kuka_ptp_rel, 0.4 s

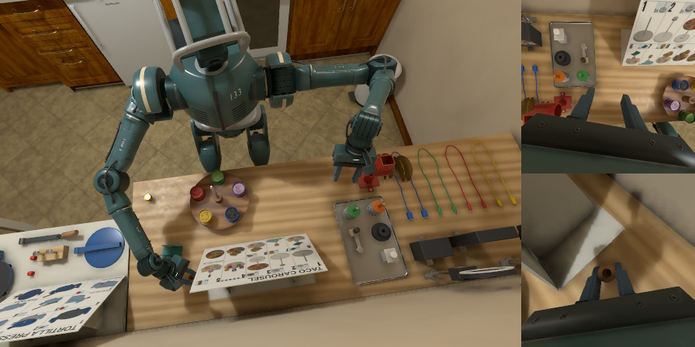R joints 71 33 -91 55 -72 49 -49, 633 -193 838, 26 45 -85, 86 -50 0, 25. L joints 139 82 -114 116 -81 91 22, 407 369 1142, 33 -7 -94, -22 -98 0, 48. Torso joints 421. Base. Camera 660 87 1920, -36 3 -93, 12 99 -2

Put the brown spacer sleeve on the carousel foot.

R: PTP_REL {A1 6.35, A2 12.34, A3 -3.35, A4 21.45, A5 -2.19, A6 1.37, A7 7.02}
R: GRIP(18.9)
L: PTP_REL {A1 -0.16, A2 0.09, A3 -0.12, A4 0.09, A5 -0.16, A6 -0.21, A7 -0.01}
SET_torso({t1 1.5})
